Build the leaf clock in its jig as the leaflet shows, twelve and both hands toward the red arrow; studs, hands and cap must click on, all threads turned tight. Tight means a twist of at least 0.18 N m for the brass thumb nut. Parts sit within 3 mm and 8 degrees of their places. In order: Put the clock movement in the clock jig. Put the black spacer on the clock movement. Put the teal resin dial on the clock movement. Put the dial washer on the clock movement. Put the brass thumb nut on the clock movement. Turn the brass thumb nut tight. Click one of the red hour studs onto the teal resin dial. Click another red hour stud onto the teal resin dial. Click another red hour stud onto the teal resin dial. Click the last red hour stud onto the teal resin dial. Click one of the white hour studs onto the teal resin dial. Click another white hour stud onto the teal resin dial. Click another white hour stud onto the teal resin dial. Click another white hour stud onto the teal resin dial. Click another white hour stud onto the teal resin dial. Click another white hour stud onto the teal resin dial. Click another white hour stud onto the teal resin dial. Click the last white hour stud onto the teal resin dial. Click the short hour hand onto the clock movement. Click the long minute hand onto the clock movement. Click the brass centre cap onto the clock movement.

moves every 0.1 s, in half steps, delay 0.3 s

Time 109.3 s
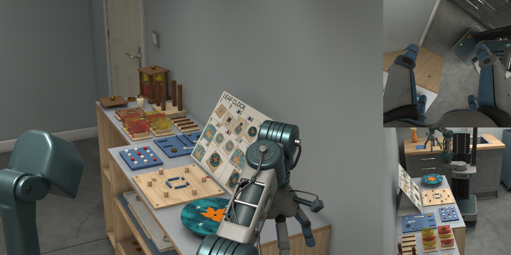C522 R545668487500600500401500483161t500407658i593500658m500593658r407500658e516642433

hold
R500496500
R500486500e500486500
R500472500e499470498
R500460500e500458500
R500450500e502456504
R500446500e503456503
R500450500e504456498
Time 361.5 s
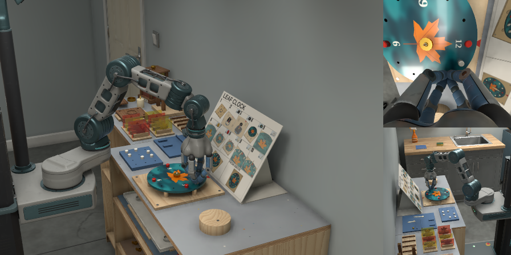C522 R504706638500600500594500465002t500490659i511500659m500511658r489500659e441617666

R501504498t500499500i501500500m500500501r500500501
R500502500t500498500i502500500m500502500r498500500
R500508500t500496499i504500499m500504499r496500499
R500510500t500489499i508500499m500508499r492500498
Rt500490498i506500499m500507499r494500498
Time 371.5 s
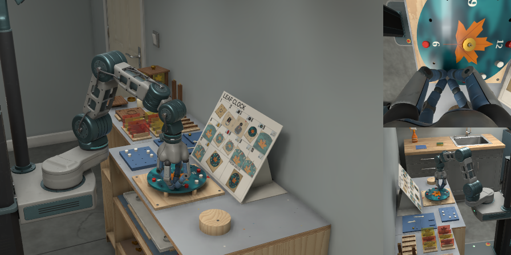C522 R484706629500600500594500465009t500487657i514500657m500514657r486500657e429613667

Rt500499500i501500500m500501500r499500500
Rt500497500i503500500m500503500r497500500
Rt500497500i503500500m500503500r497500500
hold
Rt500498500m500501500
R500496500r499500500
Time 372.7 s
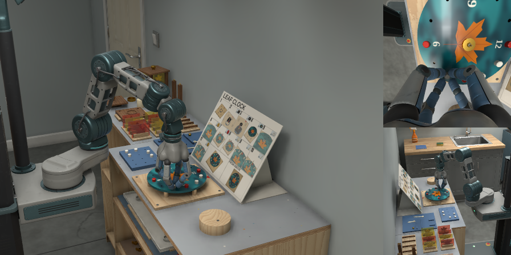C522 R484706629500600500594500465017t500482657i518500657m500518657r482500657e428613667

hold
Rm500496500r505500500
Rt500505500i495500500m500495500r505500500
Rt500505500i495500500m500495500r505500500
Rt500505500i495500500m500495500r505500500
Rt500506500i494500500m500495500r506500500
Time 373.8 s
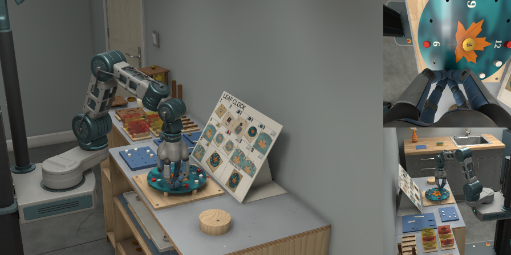C522 R484705629500600500594500465004t500489659i512500659m500512659r488500659e428613667

R500516500
R500520500
R500522500
hold
R500514500t500504499i495500498m500495498r505500498
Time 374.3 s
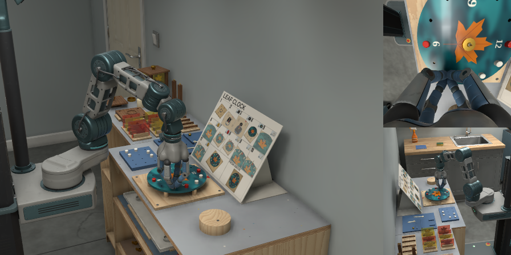C522 R484706629500600500594500465002t500490658i511500658m500511658r490500658e428613667

R500506500t500501500i500500501m500500501r501500500
R500504500t500498500i502500500m500502500r498500500
R500508500t500496499i504500499m500504499r496500499
R500512500t500492499i507500499m500507499r494500499
Rt500493499i507500499m500508499r494500499
Ri506500500m500507500
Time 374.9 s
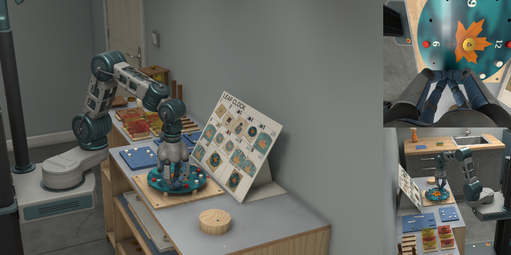C522 R484706629500600500594500465004t500489659i512500659m500512659r488500659e428613667

Rt500499500i502500500m500502500r498500500
Rt500504500i496500500m500496500r504500500
Rm500496500
Rt500505500i495500500m500495500r505500500
Rt500505500i495500500m500495500r505500500
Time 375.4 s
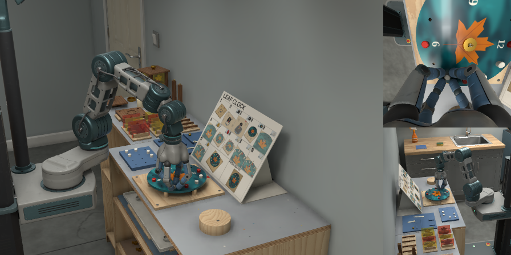C522 R484707629500600500594500465020t500481657i519500657m500520657r482500657e429613666

Rt500505500i499500500r500500499
Rt500502499i497500498m500498499r503500498
Rt500504497i492500496m500493496r508500496
Rt500507495i487500493m500489493r513500493
R500500500m500488493
R500498500r512500494
R500494500
R500492500
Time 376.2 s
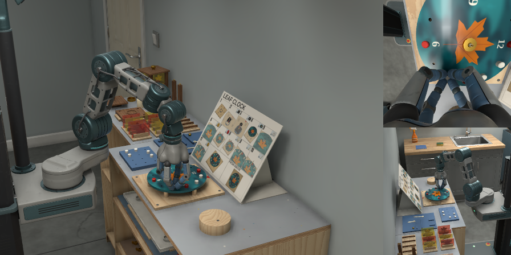C522 R484707629500600500594500465008t500487657i514500657m500514657r487500657e429613666

R500488500
R500486500
R501486498
R501490498
Rt500503499i493500497m500495498r507500497
Rt500503498i493500496m500495497r507500496
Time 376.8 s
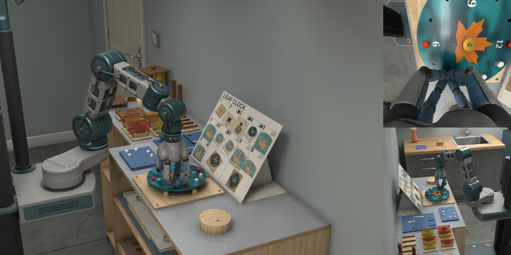C522 R484705629500600500594500465008t500487657i514500657m500514657r487500657e428613667

Rt500501502i499500502m500500503r502500502
Rt500502501i498500501m500499502
Rt500502501r503500501
R499498502t500494500i506500500m500506500r493500499
R497486509t500492499i508500499m500508499r491500498
R492474521
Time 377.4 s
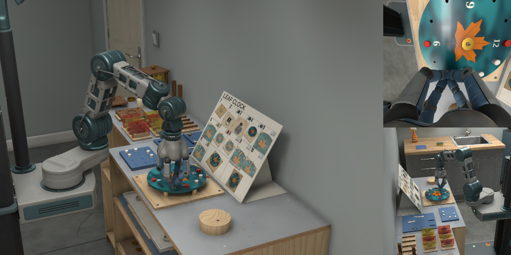C522 R484704629500600500594500465005t500488658i512500658m500512658r489500658e428612667

R485474546m500504500r495500500
R478482571
R473490590
R468496597
R468500599
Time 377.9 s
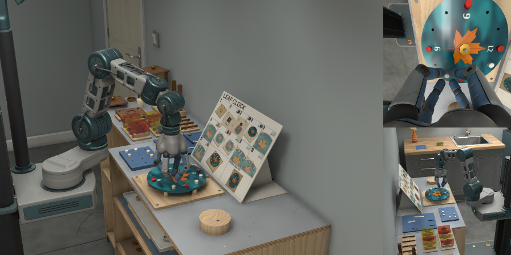C522 R482700634500600500594500465020t500481657i519500657m500520657r480500657e424611671

R468500599
R470500600
R470500600
R468500599
R468500599
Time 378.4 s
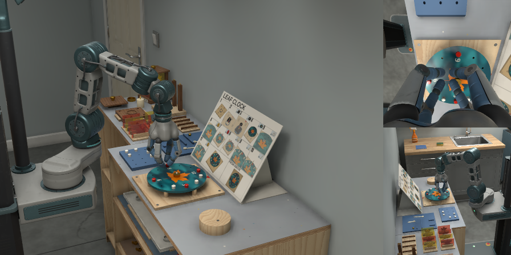C522 R475699657500600500594500465021t500481657i520500657m500520658r480500658e409608682

R470498598
R471500596
R471506590
R475516580
R481528563
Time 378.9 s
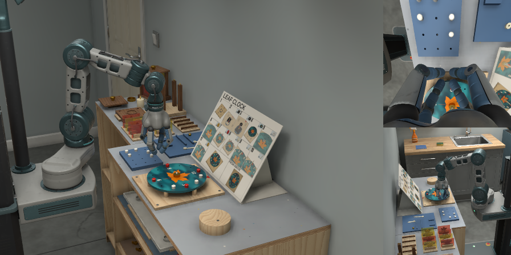C522 R465698686500600499594500465021t500481657i520500657m500520658r480500658e397608688

R486538544
R491542524
R497540509
R501524503
R500508500
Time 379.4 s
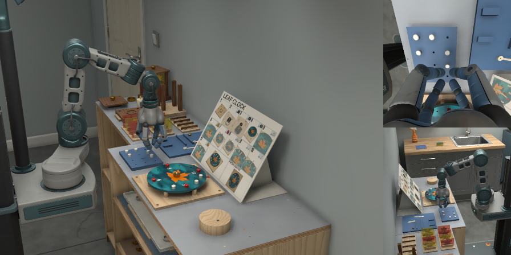C522 R459704706500600499594500465021t500481657i520500657m500520658r480500658e395608691

hold
hold
R502508501
R502518501
R500522500
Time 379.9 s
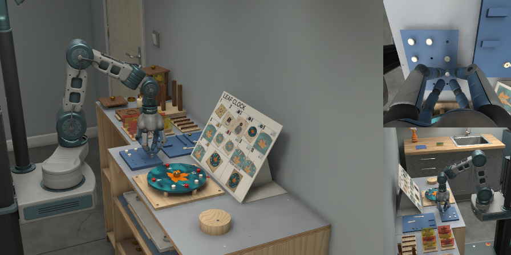C522 R458710707500600500594500465021t500481657i520500657m500520658r480500658e398608692

R498518499
R500510500
R500504500
hold
Rt500504500i496500500m500495500r505500500
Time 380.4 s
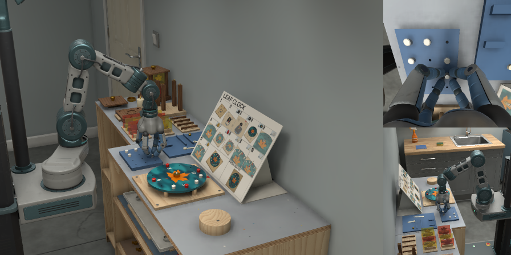C522 R458713707500600500594500465021t500481657i520500657m500520658r480500658e400609692

hold
Rt500504500i496500500m500495500r505500500
Rt500504500i495500500m500495500r506500500
Rt500504500i495500500m500495500r505500500
Rt500499500m500499499r501500499
Rt500502499i497500499m500496498r504500498
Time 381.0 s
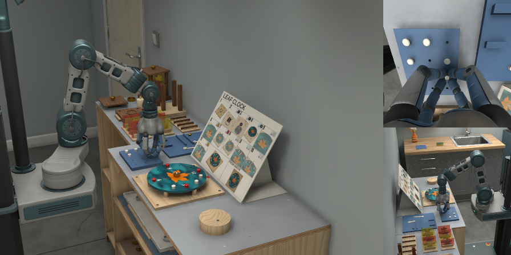C522 R458714707500600500594500465013t500484657i517500657m500516658r484500658e400609692

Rt500505497i493500496m500491495r509500495
R501498498t500505498i494500496m500492496r508500496
R501480498t500503499i496500497m500494497r507500497
R502458494r506500497
R503448480
R508450462t500504498i494500497m500494497r507500497
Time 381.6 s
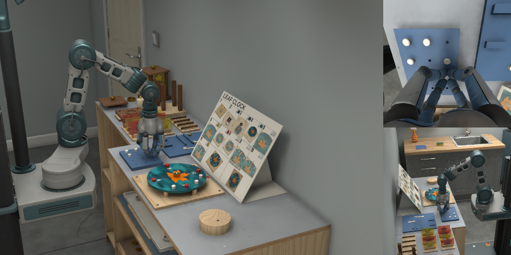C522 R458714707500600500594500465009t500486657i514500657m500514658r486500658e400609692

R513464437m500493497
R516478416i493500497m500492496r508500496
R519490403t500504498
R522496395
R521500391
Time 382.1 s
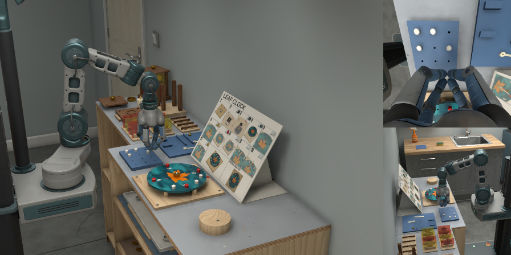C522 R460702699500600500594500465009t500486657i514500657m500514658r486500658e395608689

R521500391
R521500391
R521500391
R521500391
R521500392
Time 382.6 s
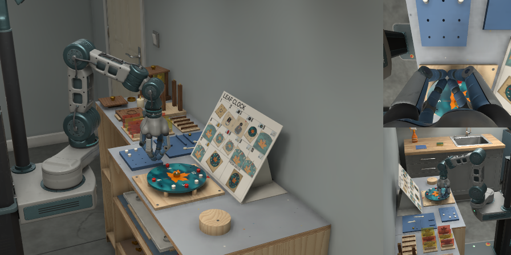C522 R466701671500600501594500465009t500486657i514500657m500514657r486500658e401607685

R520504399
R518506411
R512512438
R506516466
R501512485
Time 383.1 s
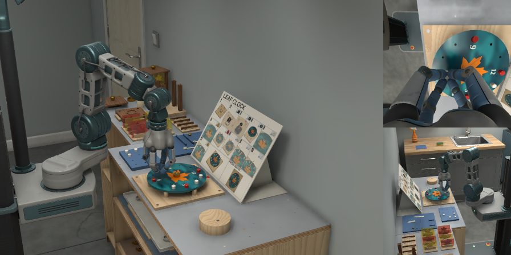C522 R471701642500600501594501465009t500486657i514500657m500514657r486500658e415608677

Re493512502
R500500500
hold
R501502503
R501510503
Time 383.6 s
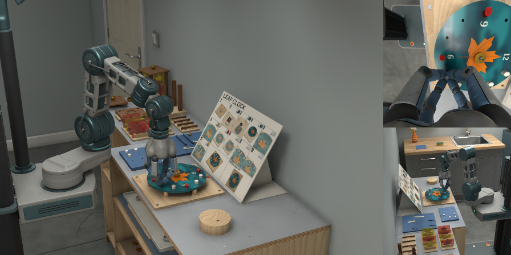C522 R473704633500600500594500465009t500486657i514500657m500514657r486500658e420609672

R499516502
R499512502
R500504500
hold
hold
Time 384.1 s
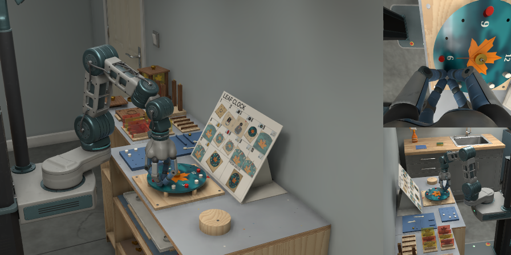C522 R473706633500600500594500465009t500486657i514500657m500514657r486500658e421609671

Rt500502499i497500498m500496498r504500498
Rt500501500i499500500m500501500r499500500
Rt500498500i502500500m500502500r498500500
Rt500497500i503500500m500503500r497500500
hold
hold
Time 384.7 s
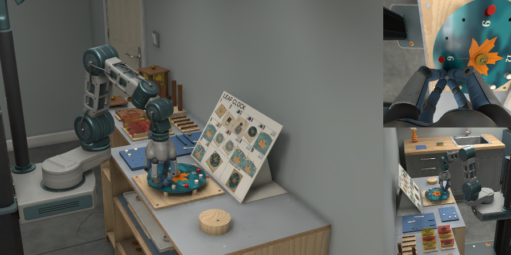C522 R473706633500600500594500465010t500486657i515500657m500515658r485500658e421609671

Rm500501500r498500500
Rm500501500r499500500
R500498500t500499500
R500496500
R500494500
R500494500
hold
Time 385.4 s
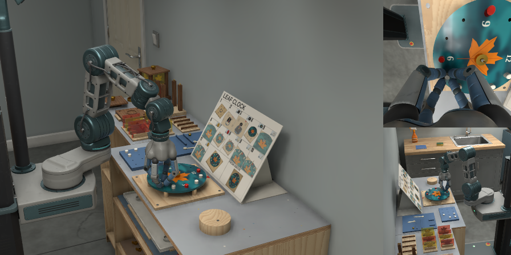C522 R473706633500600500594500465016t500482657i517500657m500518658r482500658e421609671

hold
Rt500504500i496500500m500494500r506500500
hold
Rt500505500i496500500
Rt500505500i495500500m500494499r506500499
Rt500505500m500494499r506500499
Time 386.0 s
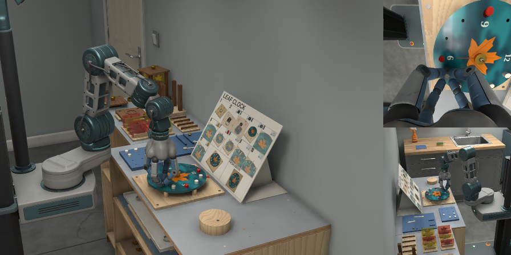C522 R473705633500600500594500465016t500482657i517500657m500517658r483500658e420609672

Rt500505500i495500500r506500499
Rt500506500i494500500m500499500r502500500
Rt500501499i494500499m500499499r501500499
Rt500504498i495500497m500494497r506500497
Rt500507495i491500494m500489494r511500494
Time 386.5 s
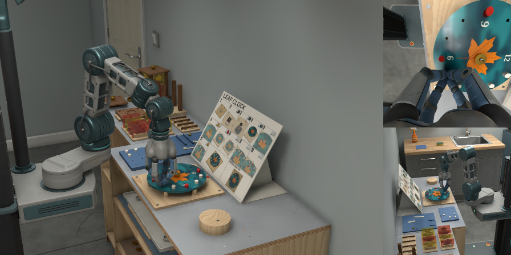C522 R473705633500600500594500465004t500488658i512500658m500511659r488500659e420609672

hold
R500508500i491500495m500489495r511500495
R500514500
R500516500t500506497
R500522500
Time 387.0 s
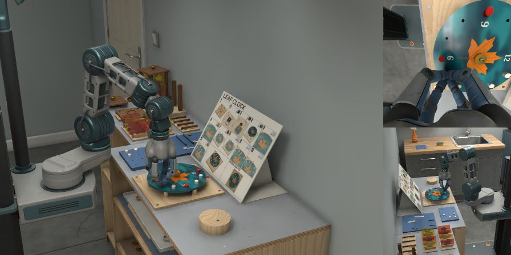C522 R473705633500600500594500465002t500490658i511500658m500511658r489500658e420609672

hold
Rt500505498i493500497m500493497r508500497
R499510502t500502499i498500499m500498499r503500499
R499502502t500499500i501500500m500501500r499500500
R499506502t500497500i503500500m500503500r497500500
R500510500t500495500i505500500m500505500r495500500
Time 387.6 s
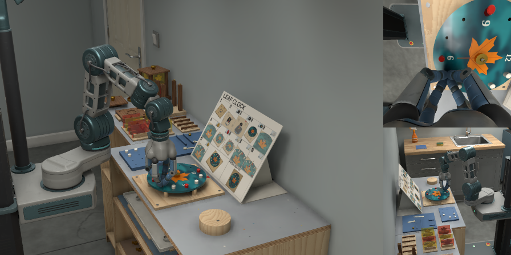C522 R473706633500600500594500465002t500489658i511500658m500510658r490500658e421609671

R500510500t500495499i505500499m500507499r492500499
Rt500496500m500508500r492500499
Ri503500500r494500499
Ri501500500m500502500r498500500
Rt500505500i495500500m500495500r504500500
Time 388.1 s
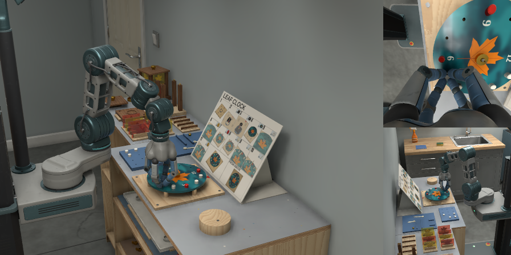C522 R473707633500600500594500465013t500484657i516500658m500516658r484500658e421609671

Ri495500500m500495500
Rt500505500i495500500m500495500r505500500
Rt500500499i500500499m500495500r505500500
Rt500499499i500500499m500499499r505500500
Rt500504498i496500498m500497498r502500498
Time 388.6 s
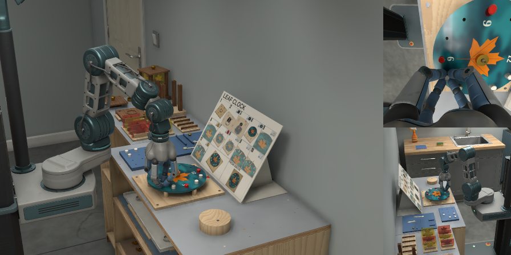C522 R473707633500600500594500465011t500486658i515500658m500516658r484500657e421609671

Rt500508497i491500496m500493496r506500496
Rt500509497i489500495m500490495r507500495
Ri490500496r508500496
R502498501t500506497
R502496501
R500492500
R500490500i492500496m500492496r506500497
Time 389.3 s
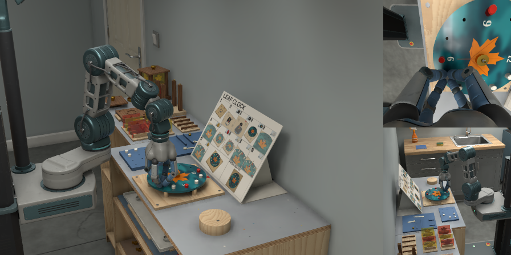C522 R473707633500600500594500465008t500487658i513500657m500514657r486500657e421609671

R500486500t500505498
R500488500t500504499i494500497r505500498
Rt500505498i493500496m500493497r506500497
R500498500t500503501i497500501m500498502r502500502
Rt500504501
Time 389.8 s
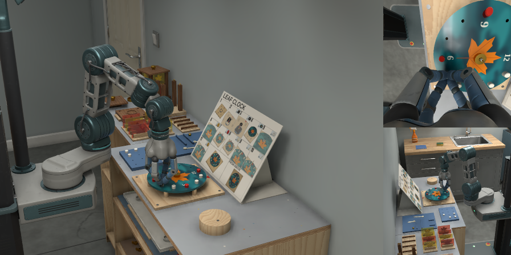C522 R473704633500600500594500465003t500489656i511500657m500511656r488500656e420609672

Rm500497500r503500501
Rt500496499i505500499m500504499r496500499
R494494511t500489500i508500499m500508499r492500499
R487488525t500489500
R474488552t500494499
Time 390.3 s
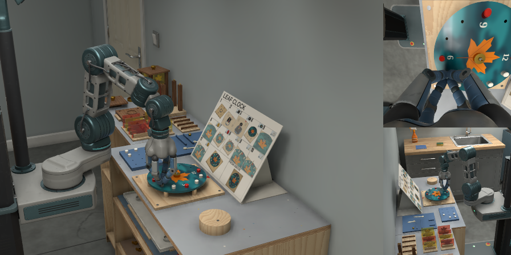C522 R473704634500600500594500465004t500489659i512500659m500512659r488500659e420609672

R463494576
R456498590
R451500597
R451502599
R451502599i500500499
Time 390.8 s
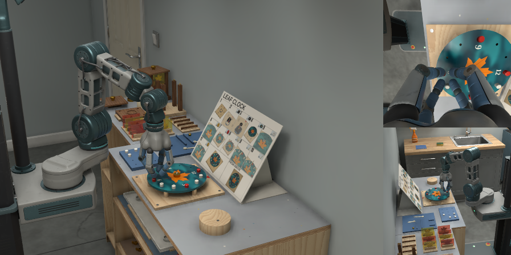C522 R467702646500600500594500465021t500480657i520500658m500520658r480500658e412608678

R451502597
R453500598
R452500600
R451502599
R451502597
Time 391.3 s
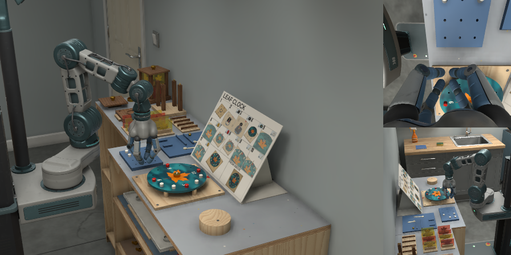C522 R454702673500600499594500465021t500480657i519500657m500520658r480500658e391608688

R454504596
R457512588
R464520574
R478530547
R490534522e512496513
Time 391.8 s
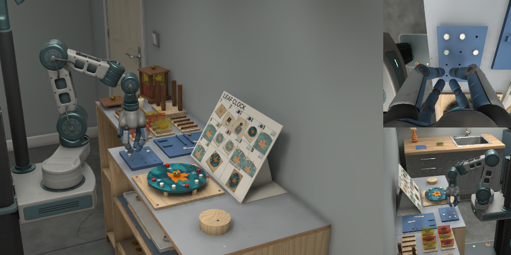C522 R440703699500600499594500465021t500480657i520500657m500520658r480500658e376608687

R497522508
hold
hold
hold
R501510498
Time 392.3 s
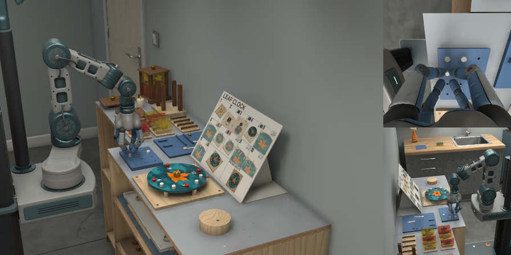C522 R436709708500600500594500465021t500480657i520500657m500520658r480500658e378607688

R501520498
R501524498
R500520500
hold
R500504500
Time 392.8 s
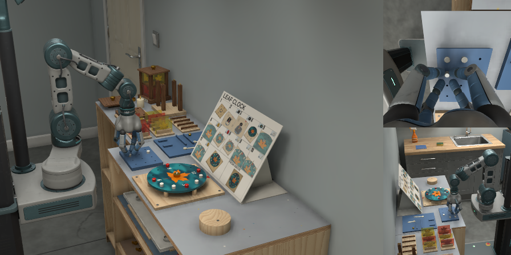C522 R436712708500600500594500465021t500480657i520500657m500520658r480500658e379607688

R500502500t500505500i496500500m500495500r505500500
hold
Ri496500500m500495500r505500500
Rt500505500i496500500m500495500r505500500
Rt500505500i496500500m500495500r505500500
Rt500499500i495500500m500499500r501500500
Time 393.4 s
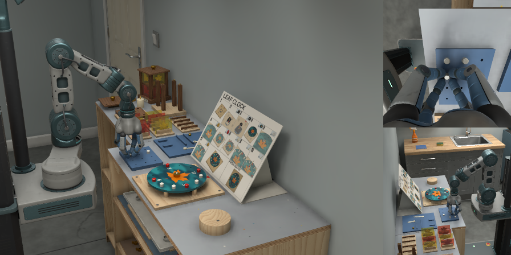C522 R436714708500600500594500465015t500483657i517500657m500517658r483500658e380607689

Rt500503498i496500498m500495497r505500497
Rt500505497i493500496m500491495r508500495
R500500500t500506497
R501482498m500492496
R502460494
